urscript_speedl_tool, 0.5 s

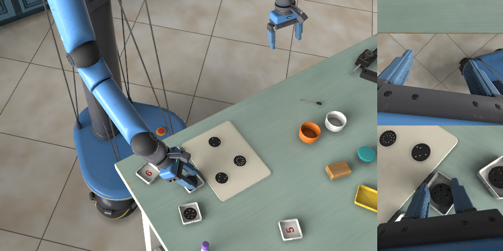R 54 1318 707, 65 75 -11, -16 0 -99, 41. L 384 1192 1206, 17 97 -19, -92 9 -37, 94. Base. Camera 1342, 3 82 57, 100 -3 0

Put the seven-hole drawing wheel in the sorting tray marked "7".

speedl(in_tool([0.000, 0.000, -0.001, 0.00, 0.00, 0.00]), a=5) # right
rq_move(104) # right
speedl(in_tool([0.000, 0.000, 0.000, 0.00, 0.00, 0.00]), a=5) # left
rq_move(0) # left
set_base([0.000, 0.000, 0.000])
